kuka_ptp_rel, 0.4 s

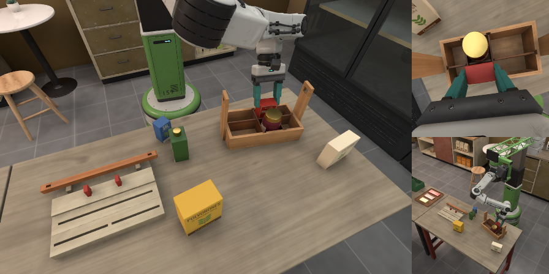R joints -4 84 -112 116 -125 89 130, 597 296 98, 41 -3 -91, -7 -100 0, 58. Torso joints 500. Base. Camera 1107 -31 571, -64 15 -75, 23 97 -1

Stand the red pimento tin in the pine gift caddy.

PTP_REL {A1 -0.09, A2 -0.60, A3 -0.60, A4 -0.61, A5 -0.72, A6 -0.47, A7 -0.06}
GRIP(69.2)
